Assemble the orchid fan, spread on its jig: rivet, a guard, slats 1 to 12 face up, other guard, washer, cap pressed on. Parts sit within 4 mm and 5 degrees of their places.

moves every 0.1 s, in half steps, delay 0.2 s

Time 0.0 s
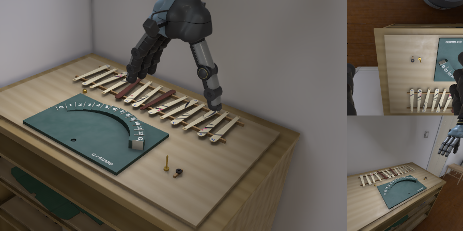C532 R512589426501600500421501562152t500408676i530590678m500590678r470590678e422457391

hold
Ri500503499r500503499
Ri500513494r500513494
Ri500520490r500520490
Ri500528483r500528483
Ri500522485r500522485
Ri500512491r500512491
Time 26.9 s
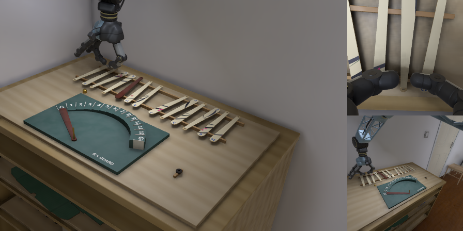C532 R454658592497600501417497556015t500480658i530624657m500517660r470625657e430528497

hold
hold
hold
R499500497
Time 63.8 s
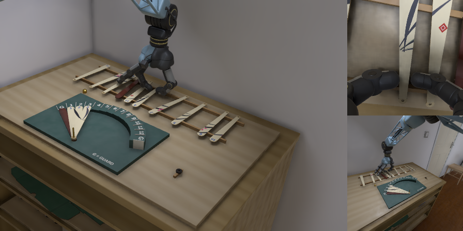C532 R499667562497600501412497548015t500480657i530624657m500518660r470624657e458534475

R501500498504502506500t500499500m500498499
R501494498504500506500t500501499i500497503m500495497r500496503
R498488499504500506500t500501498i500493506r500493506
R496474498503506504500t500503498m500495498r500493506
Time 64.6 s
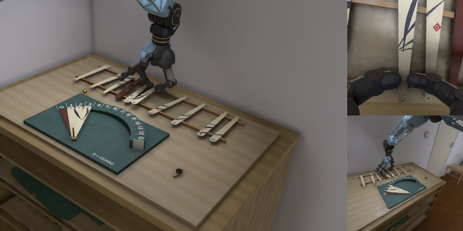C532 R499663561493600505415491552006t500483657i530618663m500512659r470617663e460531472

R451456430498588499500
R444464421498590499500
R444476418498590499500i500500499r500499501
R444488416497590501500
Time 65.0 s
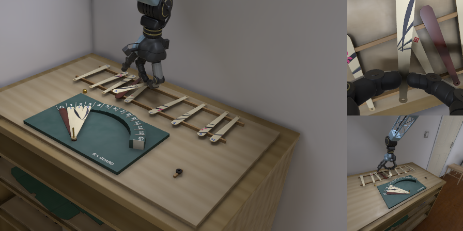C532 R492653551497600508452492587006t500483657i530613667m500512659r470611667e452511468

R444494418499590502500i500499500
R444498418497590501500
R445498419497590501500
R444500421497588501500
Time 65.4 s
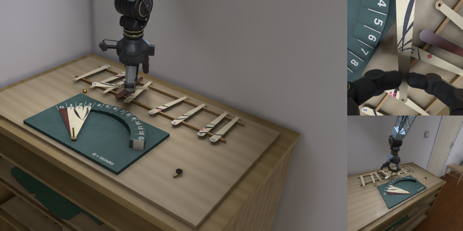C532 R481650535501600509513491599006t500483657i530612667m500512659r470611668e439494466

R445498419497588501500
R444498418497588501500
R443498420497590501500
R444502421497590501500
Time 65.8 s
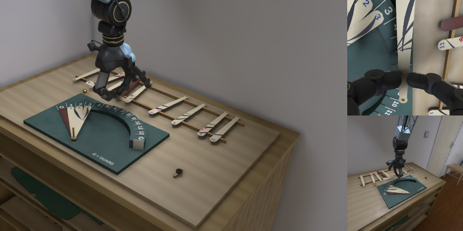C532 R470650518505600506569492572006t500483657i530611667m500512659r470610668e425484468

R448504422497588501500
R455512432498582499500
R462518445498572499500
R474522466497550501500
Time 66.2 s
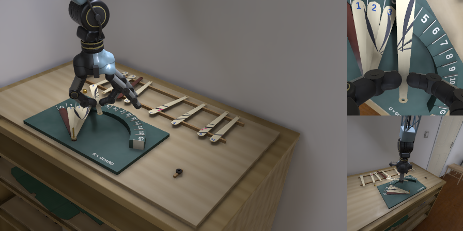C532 R459650502507600502598493518006t500483657i530611667m500512659r470610668e412479470

R487518481497528501500
R494510493497512501500
hold
hold
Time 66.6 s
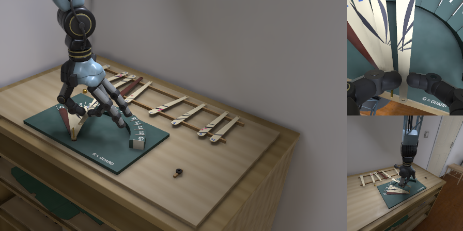C532 R454654494507600499598493480006t500483657i530611667m500512659r470610668e408480474

R503500499500498500500
hold
R500500500
R490500502
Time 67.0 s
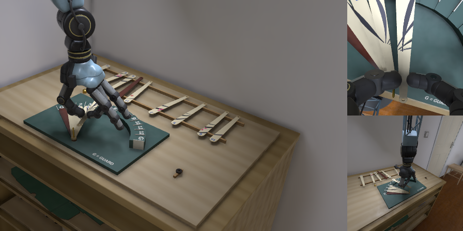C532 R453655494507600498597493478006t500483657i530611667m500512659r470610668e408480475

R475502506498504499500
R473504505
R482506505
R495508497
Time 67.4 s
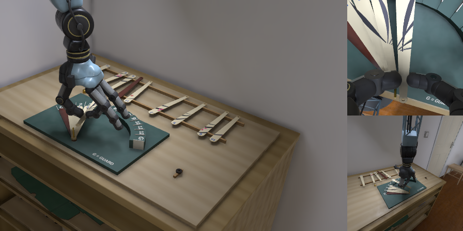C532 R452655494507600498597493477006t500483657i530611667m500512659r470610668e406480475

R499508493499500502500
R497508492
R500508496
R500508496
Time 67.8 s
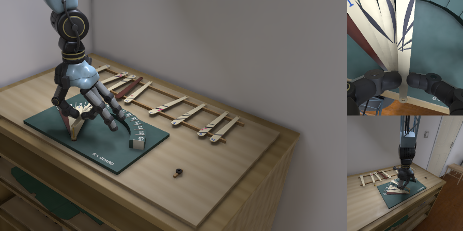C532 R449656494507600497597493477006t500483657i530611667m500512659r470610668e405481477

R501510498
R500516500
R501522503
R499526502
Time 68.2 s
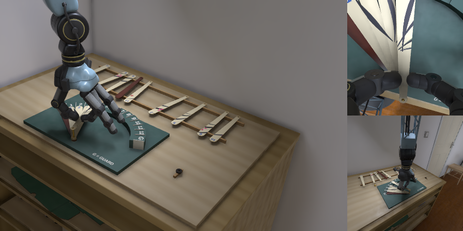C532 R449658493506600497597493477006t500483657i530611667m500512659r470610668e407482477

R500526500
R501522498
R500514500
R498506499
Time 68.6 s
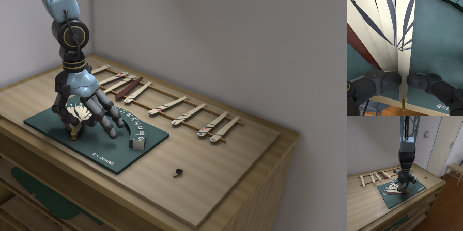C532 R449663493506600497597493477006t500483657i530611667m500512659r470610668e410486479

R498504499
hold
hold
hold
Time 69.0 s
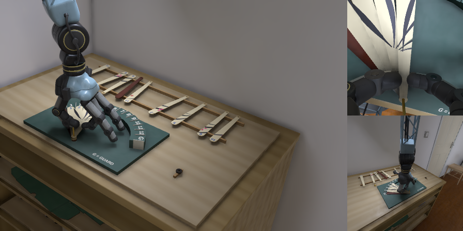C532 R449665493506600497597493477006t500483657i530611667m500513659r470610668e411487480

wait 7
Rt500502500m500494497
hold
hold
hold
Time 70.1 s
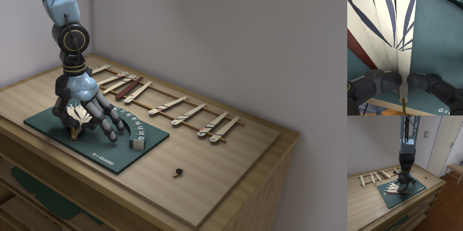C532 R449665493506600497597493477006t500483657i530611667m500513659r470610668e411487480

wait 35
R501504498500502500500t500501500m500495497
Rm500498499
Rt500499500m500501500
R500504500
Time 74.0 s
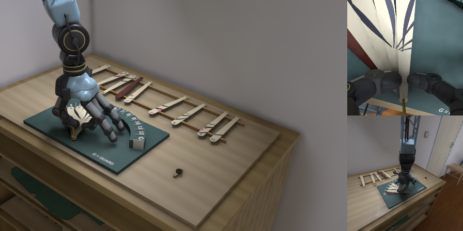C532 R449665493506600497597494476006t500483657i530611667m500513659r470610668e411487480

Rt500498500m500501500
Rm500502500
Rt500495501m500504500
hold
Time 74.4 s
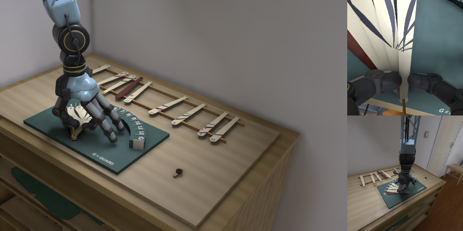C532 R449665493506600497597494476007t500483656i530611667m500514659r470610668e412487480

Rt500495502m500502500
Rt500495502
R500500500t500497502
R501494498
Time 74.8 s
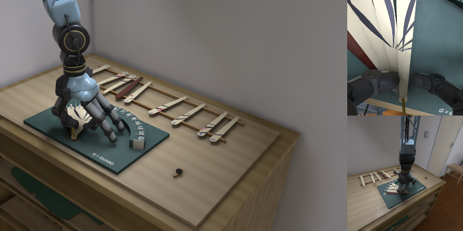C532 R449665493506600497597494476014t500480656i530611667m500517659r470610668e412487480

R500486500
R505474503500502500500t500500501i500502498r500503498
R514462507500504500500t500502500i500508494m500501500r500508494
R534458516500508500500i500510493r500511492
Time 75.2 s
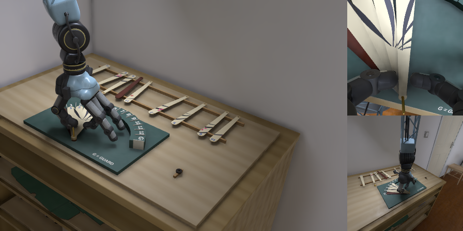C532 R449664493506600497597493476016t500478658i530611667m500517659r470610668e411486479

R556460526500510500500i500510493r500510492
R581468540500512500500i500506495r500506495
R596476545500512500500i500504497r500503497
R603488549500512500500r500502498
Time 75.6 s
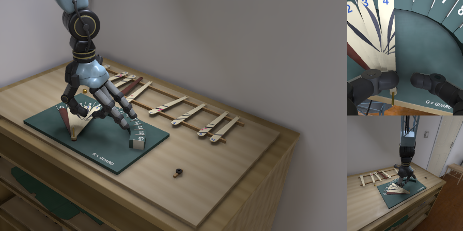C532 R457655497506600497595494470015t500479658i530621660m500518660r470621660e407483478

R603496549500514500500
R603502549502514501500r500501499
R603502549502512501500
R603502549502512501500
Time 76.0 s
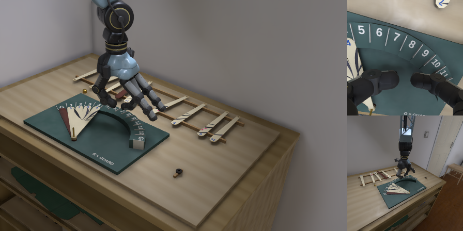C532 R475653506505600497593494463015t500479658i530625657m500518660r470624658e412489481

R602500550503512499500
R602500550503514499500
R603500549503514499500
R605504549503512499500
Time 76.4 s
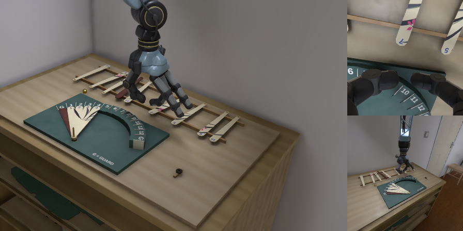C532 R498653517503600497588495454015t500479658i530624657m500518660r470624657e421500486

R605506549501512498500
R603512549501512498500
R599518549503512499500
R587522541503512499500
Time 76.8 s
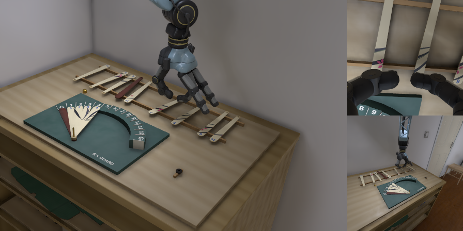C532 R519653527503600496584496446015t500479658i530624657m500518660r470624657e432514489

R571524533503510499500
R545520521503508499500
R523514513
R507506503
